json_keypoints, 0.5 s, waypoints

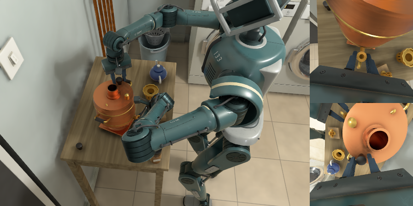R 501 56 243, -1 0 -100, 76 65 -1, 35. L 389 137 109, 54 -8 -84, -15 -99 0, 27. Base. Camera 160 772 1074, 15 -60 -79, -96 -26 2
{"right": {"points": [502.4, 56.2, 363.3, 480.7, 37.7, 243.5, 522.1, 73.5, 243.0]}, "left": {"points": [324.1, 146.5, 209.7, 385.1, 113.9, 108.9, 392.1, 160.4, 109.0]}, "base": [0.0, 0.0, 0.000]}

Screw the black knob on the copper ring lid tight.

{"right": {"points": [502.0, 57.0, 364.7, 507.1, 29.3, 244.9, 495.0, 82.7, 244.5]}, "left": {"points": [324.1, 145.3, 209.9, 385.4, 114.8, 109.0, 391.8, 157.5, 109.2]}, "base": [-0.1, 0.1, 0.000]}
